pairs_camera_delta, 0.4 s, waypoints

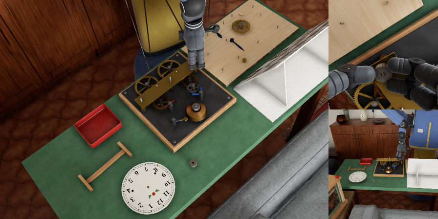R 110 -178 1306, 9 53 84, 9 84 -53, 14, tips 0 -22 158, 15 15 160, -15 14 160. Camera 1929, -10 -53 -84

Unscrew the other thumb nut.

position x=+0 y=+0 z=+0 rotation rx=+0.5 ry=+1.7 rz=+2.6 grip=+5 thumb thumb_x=+0 thumb_y=-3 thumb_z=+0 index index_x=+0 index_y=+3 index_z=+0 middle middle_x=+0 middle_y=+3 middle_z=+0
